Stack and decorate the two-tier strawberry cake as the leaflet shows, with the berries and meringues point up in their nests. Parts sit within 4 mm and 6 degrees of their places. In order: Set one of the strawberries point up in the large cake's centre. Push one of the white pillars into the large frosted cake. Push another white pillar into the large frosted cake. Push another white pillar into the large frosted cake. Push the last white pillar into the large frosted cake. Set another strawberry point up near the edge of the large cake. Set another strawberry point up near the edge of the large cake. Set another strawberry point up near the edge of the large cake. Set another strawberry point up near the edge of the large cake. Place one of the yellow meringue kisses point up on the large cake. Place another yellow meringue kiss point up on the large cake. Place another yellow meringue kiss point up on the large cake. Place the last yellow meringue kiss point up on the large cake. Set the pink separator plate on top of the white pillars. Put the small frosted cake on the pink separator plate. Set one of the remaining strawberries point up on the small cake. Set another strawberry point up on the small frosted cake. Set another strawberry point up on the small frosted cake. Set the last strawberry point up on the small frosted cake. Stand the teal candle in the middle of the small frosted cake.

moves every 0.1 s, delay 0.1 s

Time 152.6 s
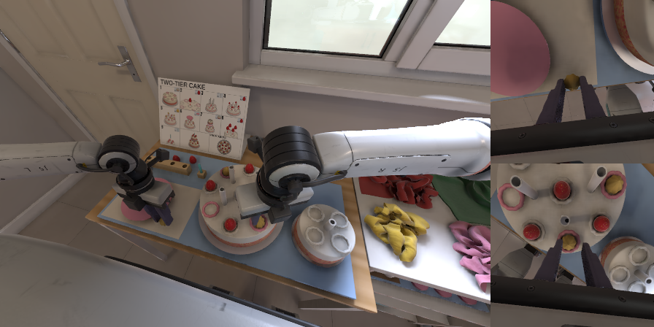C548 R514602295497599514597500525036e591532281 L439622303498600492596500472028e372540279

R544487498499504500500 L529463502499504501500
R548491498499505500500 L536467503500505500500e524491536
R549495498500505500500 L541474503500505500500
R549498497500504500500 L545479503500506500500
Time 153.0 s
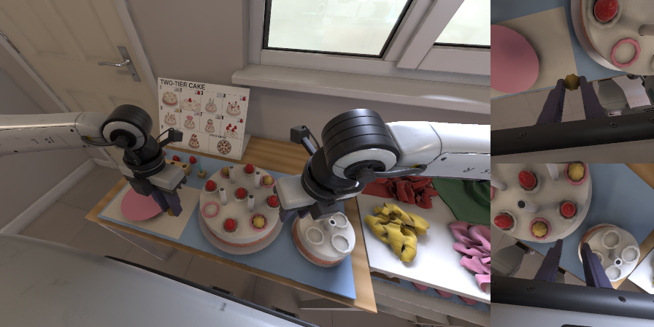C548 R534598294497599514598500518036e610531269 L454608304497600492594501466028e382537293

R549501497500504500500 L547485503499506500500
R548504498499505500500 L547492503500506499500
R539507498499504499500 L538498502500505499500
R524508498 L523503501500503499500
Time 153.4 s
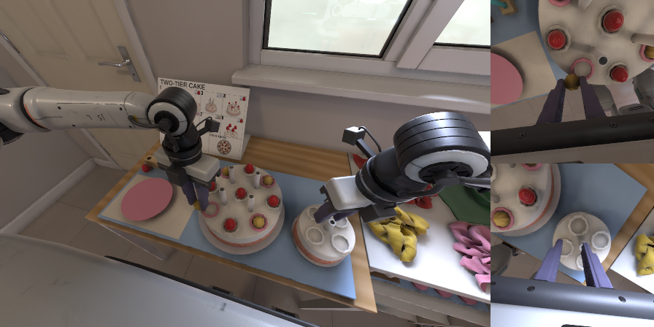C548 R554600293497599514599501512036e623533252 L473603305495600492591501458028e400535309

R511509499500501499500 L510506501
R504510500 L503507501
R501508501 L501505500e501499500
Re499498501
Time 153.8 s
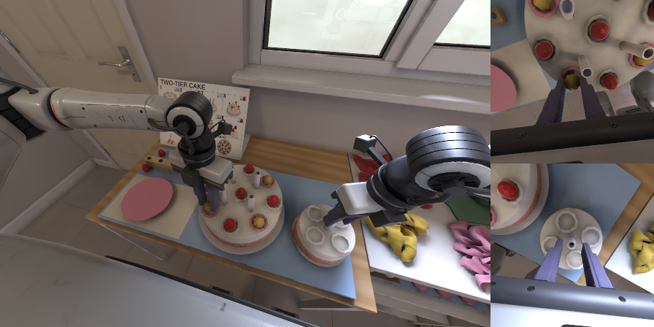C548 R557603293498599514599500511036e625535249 L475606305496600492590500457028e403537310

hold
R500499500
hold
L500504500
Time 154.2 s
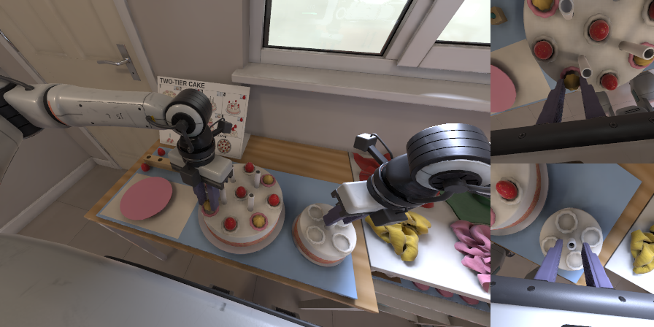C548 R557602293498599514599500511036e625533250 L476604305496600492590500457028e403535310

L500509500
L500510500
L500508500
L500505500500500500510
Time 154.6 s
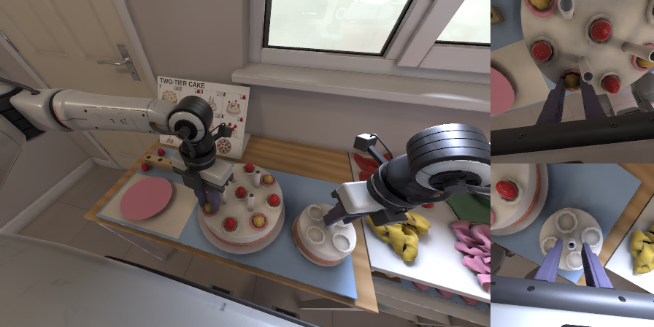C548 R557602293498599514599500511036e625533250 L476608305496600492590500457028e403537310

L500502500500500500508
hold
hold
hold
